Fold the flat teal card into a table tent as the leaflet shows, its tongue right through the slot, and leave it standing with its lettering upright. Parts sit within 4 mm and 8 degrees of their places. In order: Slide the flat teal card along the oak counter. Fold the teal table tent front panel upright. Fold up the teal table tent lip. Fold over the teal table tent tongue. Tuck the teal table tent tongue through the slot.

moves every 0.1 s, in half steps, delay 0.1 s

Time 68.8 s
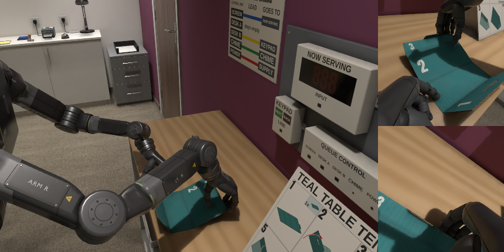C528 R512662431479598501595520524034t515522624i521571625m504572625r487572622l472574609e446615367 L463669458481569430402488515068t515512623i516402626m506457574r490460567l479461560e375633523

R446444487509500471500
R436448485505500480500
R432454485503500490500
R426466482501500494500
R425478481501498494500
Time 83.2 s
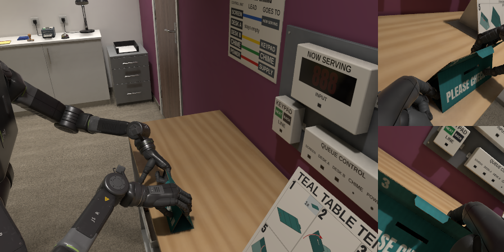C528 R483662424538591516588459523034t515521624i521569625m505570625r487569622l472568609e420629334 L463669458481569430402488515068t515512623i515402626m506457574r490460567l479461560e375633523

Rr500499500l501499500
hold
Rt500506499 L493510501
Rr501498499l500499500 L490498511
L488484525
L485462548i497504500
Rr500499500 L487444563501498503500i500494499
L501448545503488499500i502488498
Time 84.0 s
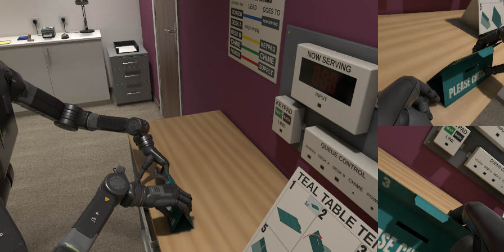C528 R483662424538591516588459523033t515522624i521570625m505570625r488569621l472569609e420629334 L460666463479569431402486515065t515512623i513408626m506457574r490460567l479461560e373631527

L517460515505480498500i503489498
L528466498507476499500
L531466495507474499500
L531468495507474499500i500499500
L531468495506476496500
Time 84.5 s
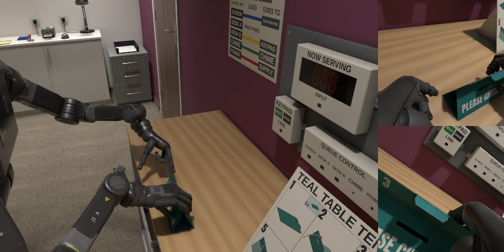C528 R483662424538591516588459523033t515522624i521570625m505570625r488570622l472569609e420629334 L465655468492573432401486497071t515512623i515395624m506457574r490460567l479461560e373628531

L537466493507480495500
L543466494508486493500
L548464492509490491500
L552468490511492492500
L567474477513492491500e559480466
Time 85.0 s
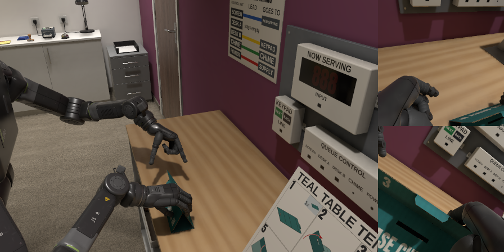C528 R483662424538591516588459523033t515522624i521570625m505570625r488570622l472569609e420629334 L476647467506577437402492480071t515512623i515396624m506457574r490460567l479461560e380626527

L582484460514492489500
L574498438510494494500
L553510423
L524514427
L505512440501500498500
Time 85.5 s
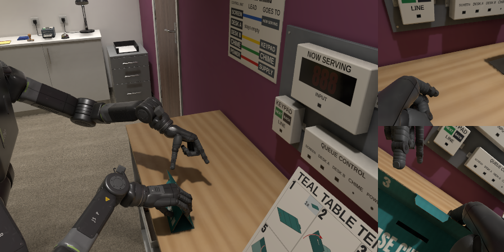C528 R483662424538591516588459523033t515522624i521570625m505570625r488570622l472569609e420629334 L494644455514582444403499475071t515512623i515396624m506457574r490460567l479461560e396622513

L495506469
hold
L497498501
hold
hold
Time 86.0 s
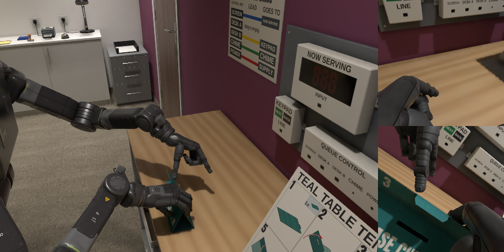C528 R483662424538591516588459523033t515522624i521570625m505570625r488570622l472569609e420629334 L495646447514582445403500475071t515512623i515396624m506457574r490460567l479461560e398624508

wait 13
L492504498500502500500
L485508495500504500500
L476508495500504496500
L473506496502502492500
L474512494503500490500
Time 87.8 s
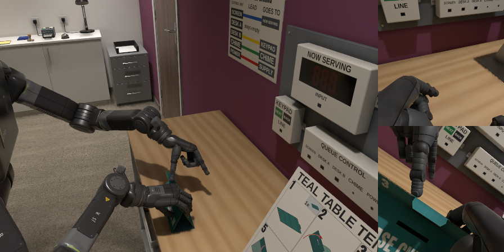C528 R483662424538591517588459523033t515522624i521570625m505570625r488570622l472569609e420629334 L492647446515582444403502477069t516510624i515396624m506457574r490460567l479461560e396625508

L478516494503500488500t499503499
L484520497503500486500t499504499
Rt499505499l501498500 L490518497503500486500e478518505
L494518499504500487500t498504498e483514503
L500514500503500488500
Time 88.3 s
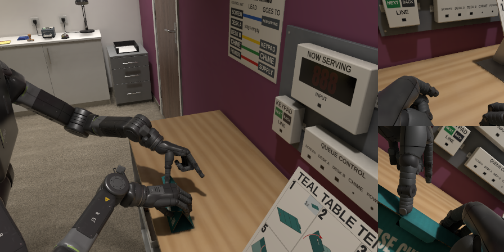C528 R483662424538591517588459523033t515522624i521570625m505570625r488570622l472569610e420629334 L488651445524581446403513477071t517512623i515396624m506457574r490460567l479461560e390630510

L502514501503500490500t497502499
L504510502503498490500t499501500
L505512504t498500500
L507512503t496498500
L509510504501500498500
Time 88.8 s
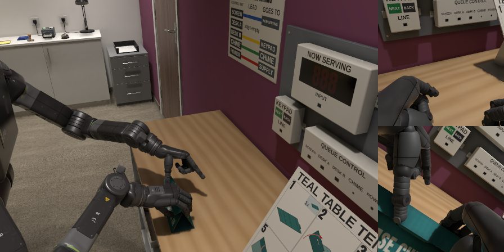C528 R483662424538591517588459523033t515522624i521570625m505570625r488570622l472569610e420629334 L489653445529580448405520477075t518516622i515396624m506457574r490460567l479461560e387633509

L509508504t497496501
L509506504t497495502
L507504503t496495502
Lt495495502
Rt499507499i500495499m500497499l500498499 L501502503t496495501
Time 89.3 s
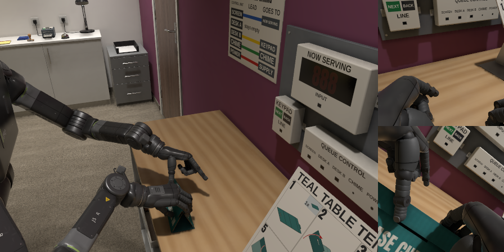C528 R483662424538591517588459523033t515522624i521570625m505570625r488570622l472568610e420629334 L491655445529580448405520477073t516514622i515396624m506457574r490460567l479461560e388632508

Rt499508499 Lt496495501
Rt499509499i500494499r500498499 Lt497495501
hold
hold
Lt497495501
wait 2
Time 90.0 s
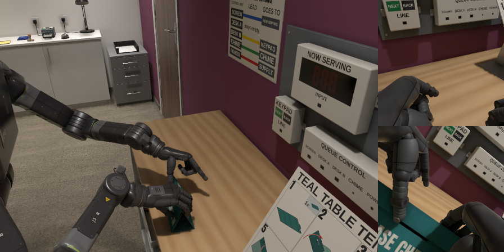C528 R483662424538591517589459523033t516523624i521571625m504570625r487570621l472568609e420629334 L491655445530580448405520477071t515512623i515396624m506457574r490460567l479461560e388632508

Lt498496501
hold
R499498502
hold
Lt498495501
Rt497508498i500493499m500496499r500499500
hold
Rt499504500i500497500m500498500l500499500 L492494503
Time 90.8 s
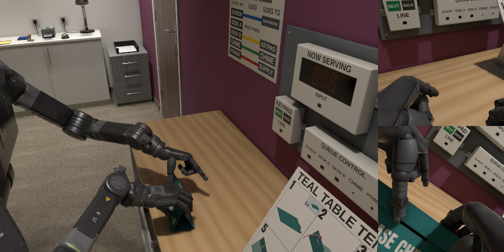C528 R483662424538591516589459522032t516523624i521571625m504570625r487569621l472567609e420629334 L491655445530580448405520477069t515511623i515396624m506457574r490460567l479461560e388632508

Rt500499500i500500499m500501500r500500499l500501500 L481486502t498497500
R496492498i500501500r500501500 L472466511t499498500
R494480495t500498500i500502500m500502500r500502500l500502500 L468444525t501503500
R494454488t500497500i500502500m500503500r500503500l500503500 L466440543t502504500
R498424481t500493500i500506500m500507500r500508500l500510500 L462450555t501503499
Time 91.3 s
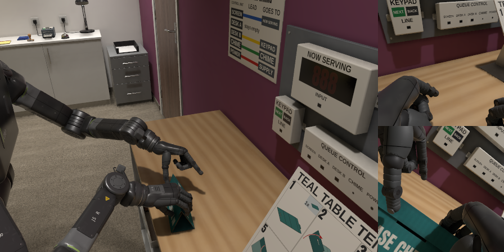C528 R483660423538591516589460523035t516522624i521572625m504571625r487570621l472568609e420628333 L487649448530580448405521477067t514509623i515396624m506457574r490460567l479461560e386632512

R506420470t499489500i500511500m500511500r500513500l500515501 L459462562
R513440460t499485500i500515500m500515500r500515501l500519500 L459466562e466480561
R518456453t499484500i500516500m500516500r500516500l501517497 L470474548
R520462450r500511500e499450455 L485486522
R515470460e500458464
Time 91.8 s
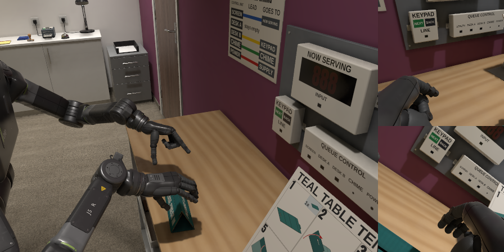C528 R485645414538591516588459523069t515505624i521589626m504589625r487589622l472592608e422619325 L477639462530580448405521477070t515512623i515396624m506457574r490460567l479461560e378628527

hold
hold
R499498502l499504499
L499498502
hold
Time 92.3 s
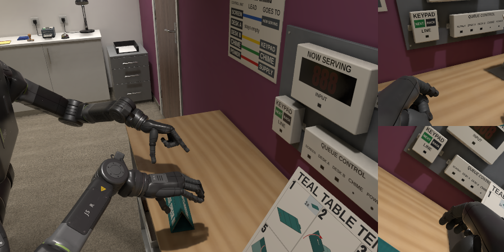C528 R487641409538591517588459523080t515499624i521594625m504594625r487594622l473593608e422614320 L477639463530580448405521477070t515512622i515396624m506457574r490460567l479461560e378628527

R497498501
hold
hold
hold
hold
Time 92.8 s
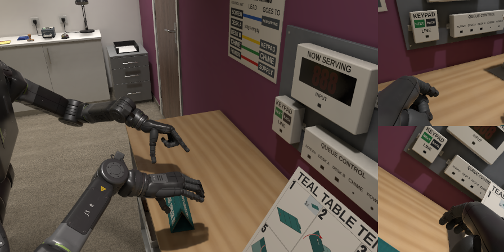C528 R487641409538591516588459523080t515499624i521594625m504594625r487594622l472596607e422614320 L477639463530580448405521477070t515512622i515396624m506457574r490460567l479461560e378628527

hold
hold
hold
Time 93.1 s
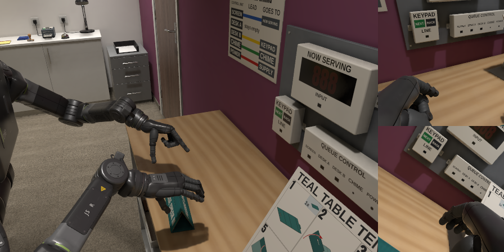C528 R487641409538591516588459523080t515499624i521594625m504594625r487594622l472596607e422614320 L477639463530580448405521477070t515512622i515396624m506457574r490460567l479461560e378628527

hold
hold
hold
hold
hold
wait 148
done
